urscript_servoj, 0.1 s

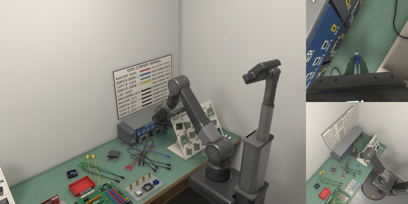R joints 0 53 84 -24 35 75, 639 -108 65, 16 -23 -96, -83 -56 0, 15. Torso joints 536. Base. Camera -664 1061 1189, 69 -57 -44, -65 -76 -4
servoj([-0.0060, 0.9330, 1.4707, -0.4193, 0.6135, 1.3118])
rq_move(221)
set_torso([0.536])
set_base([0.000, 0.000, 0.0000])

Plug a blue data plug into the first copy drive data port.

servoj([-0.0062, 0.9253, 1.4931, -0.4135, 0.5300, 1.0939])
rq_move(255)
set_base([0.000, 0.000, 0.0001])
